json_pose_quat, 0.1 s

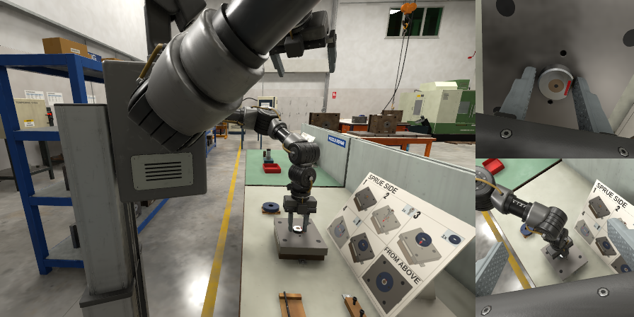R 385 -136 607, 60 55 -58, 68 -73 1, 110. L 493 7 76, -1 0 -100, 94 -33 -1, 42. Base. Camera 68 -622 515, 28 93 -23, 96 -29 0
{"right": {"position": [0.385, -0.136, 0.607], "rotation": [0.163, -0.825, -0.329, -0.430], "gripper": 0.110}, "left": {"position": [0.493, 0.007, 0.076], "rotation": [0.001, -0.817, -0.577, 0.005], "gripper": 0.042}, "base": [0.000, 0.000, 0.000]}

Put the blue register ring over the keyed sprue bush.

{"right": {"rotation": [0.162, -0.825, -0.329, -0.430]}, "left": {"position": [0.493, 0.007, 0.079], "gripper": 0.048}}
